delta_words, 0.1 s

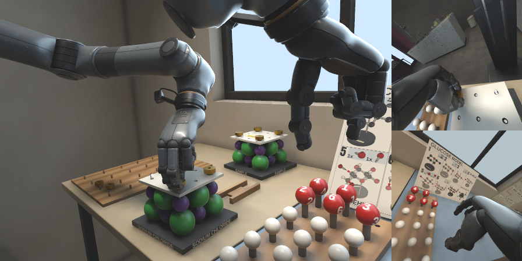R 162 85 333, 0 100 0, 97 0 22, 40, tips 17 8 124, 27 84 125, 6 44 75, -13 40 67. L -50 199 516, 0 100 0, 31 0 95, 17, tips 18 -31 123, 25 -64 124, 6 -66 125, -13 -42 58. Base. Camera 329, -2 20 98, 100 8 0

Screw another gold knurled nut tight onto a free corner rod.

R near 1 tipaway 0 close 1t500500500i500500500m500500500r500500500 L right 1 up 2 near 2 cw 27 close 15t499489497i500506498m500507497r500500499 B500500500
